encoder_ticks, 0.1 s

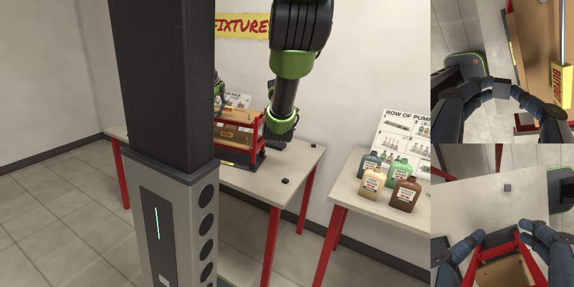R joints -25 25 81 -21 -77 -152, 616 -16 984, -9 -8 -99, -99 9 8, 50, tips 0 -34 145, 12 33 146, -12 33 146. L joints 13 0 129 19 -92 163, 470 267 1062, 0 -7 -100, 98 -20 1, 20, tips 0 18 144, 12 -20 146, -12 -20 146. Torso joints 732. Base. Camera -512 -434 1477, 73 53 -44, 59 -81 1
1760,2337,2971,1806,1166,317,50,0,-34,145,12,33,146,-12,33,146,2197,2046,3518,2260,1004,3907,20,0,18,144,12,-20,146,-12,-20,146,732,0,0,2048

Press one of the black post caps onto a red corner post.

1791,2242,3006,1805,1255,351,51,0,-34,145,12,33,146,-12,33,146,2280,2141,3487,2224,930,3930,6,0,-6,133,12,3,137,-12,3,136,732,0,0,2048
